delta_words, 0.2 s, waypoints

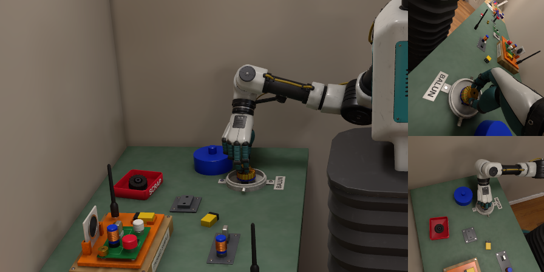R 61 775 1678, 0 100 0, -31 0 -95, 21, tips 15 29 124, 24 65 126, 6 64 125, -10 40 65, -21 39 59. Base. Camera 827, -2 38 93, 100 6 0

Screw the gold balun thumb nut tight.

R right 1 cw 22 close 16t503524492i498488496m499488495r500500497l501500497 B500500500
